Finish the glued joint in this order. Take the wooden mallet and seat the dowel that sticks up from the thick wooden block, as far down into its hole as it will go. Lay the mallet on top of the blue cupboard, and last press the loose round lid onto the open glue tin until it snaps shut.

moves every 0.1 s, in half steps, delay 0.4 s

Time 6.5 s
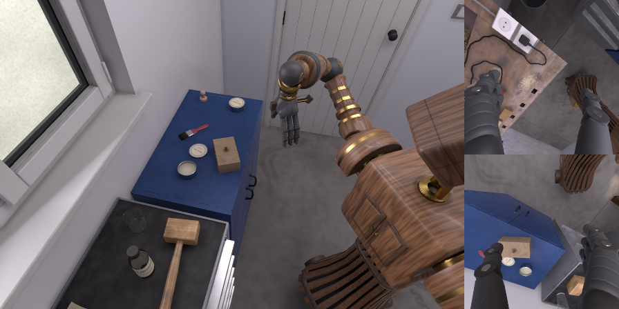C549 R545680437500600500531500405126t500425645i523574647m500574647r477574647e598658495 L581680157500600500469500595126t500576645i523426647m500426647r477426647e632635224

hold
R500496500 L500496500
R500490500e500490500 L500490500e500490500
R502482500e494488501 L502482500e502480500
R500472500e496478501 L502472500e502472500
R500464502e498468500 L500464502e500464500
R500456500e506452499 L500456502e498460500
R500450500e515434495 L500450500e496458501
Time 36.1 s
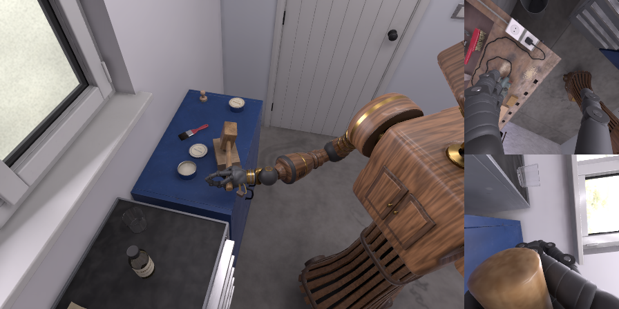C549 R476725410400500495500400503000t500489642i523467550m500497647r477468551e612730450 L581645157500600500469500595126t500576645i523426647m500426647r477426647e632600224

R505412495524502517500
R505376497528502525500
R496554503476498491500
R495644505454496473500
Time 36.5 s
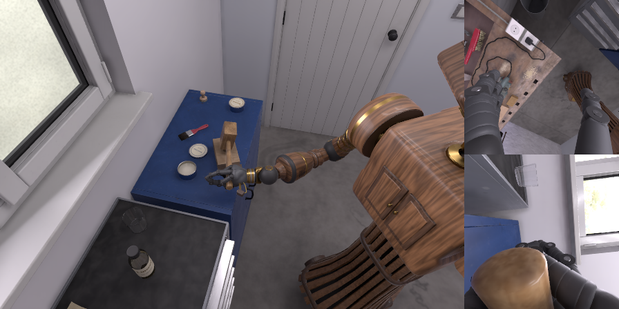C549 R476724410400499495501400504000t500489642i523467550m500497647r477467550e611729451 L580645157500600500469500595126t500576645i523426647m500426647r477426647e632600224

R504462497510502508500
R505360497534504526500
R496510501488498500500
R495654507449496472500
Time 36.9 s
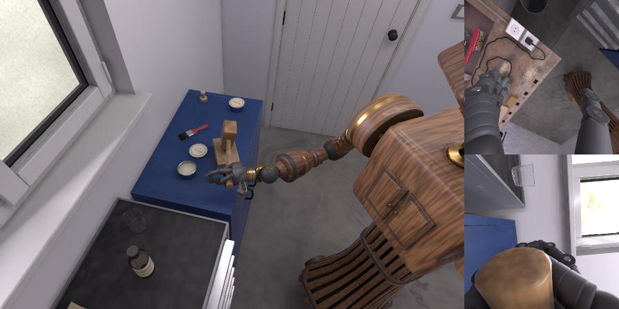C549 R477723410400498495501400504000t500489642i523467550m500497647r477467550e611729451 L580645157500600500469500595126t500576645i523426647m500426647r477426647e632600224

R502510500494500499500
R507330496545504531500
R505340497539502533500
R504438499
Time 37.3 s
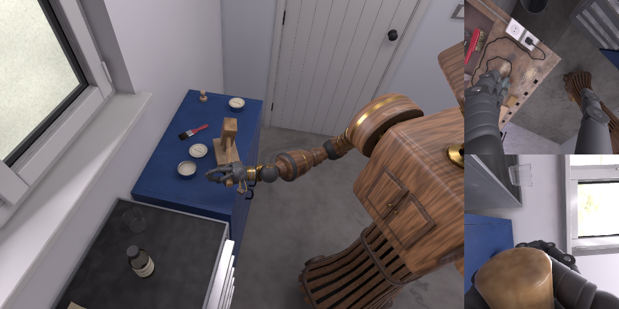C549 R476721410400498495502400502000t500489642i523467549m500497647r477467550e610729452 L580645157500600500469500595126t500576645i523426647m500426647r477426647e632600224

hold
R504494497502500502500
hold
hold
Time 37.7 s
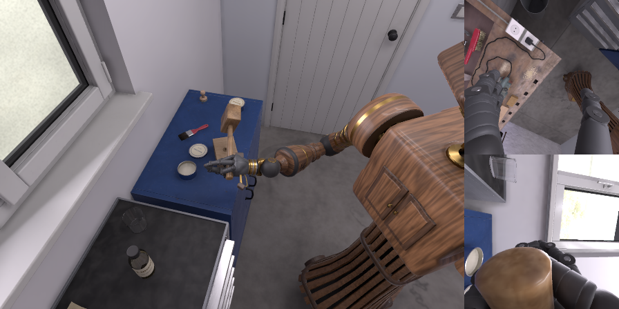C549 R477700410401485495516403482000t500489642i523467549m500497647r477467549e607726456 L580645157500600500469500595126t500576645i523426647m500426647r477426647e632600224

R495506507503502487500
R492512510501504475500
R493514507500504471500
R495536505494502469500
